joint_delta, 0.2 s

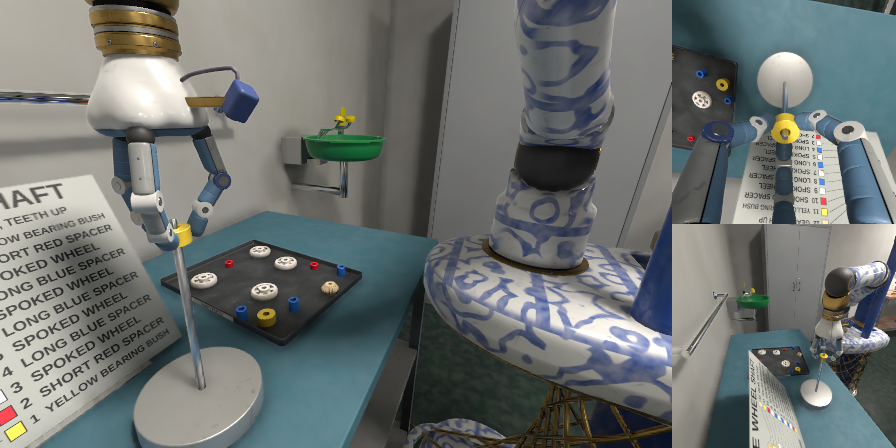R joints -82 50 -64 69 43 86 -44, 416 415 229, -1 -1 -100, 37 93 -1, 23, tips 0 -18 146, 18 11 146, -17 10 146. Torso joints 536. Base. Camera 147 603 338, 41 -85 -34, -90 -44 1

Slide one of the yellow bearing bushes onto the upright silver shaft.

R496498500512502489496485t501512495i483490491m517491491 B500500500
